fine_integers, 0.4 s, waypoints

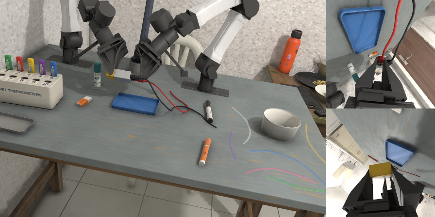R 323 -17 107, 42 68 -60, -76 -11 -64, 50. L 296 91 104, 61 -50 -62, 75 11 66, 17. Camera 1227 308 550, -86 -13 -50, -21 97 12
32256,-1731,10747,-18426,12350,472,4959,29625,9058,10359,16573,15049,1625,1681

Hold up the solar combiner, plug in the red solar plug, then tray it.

32382,-1817,10811,-18380,12386,313,3959,29786,8675,10447,16519,15151,1733,681
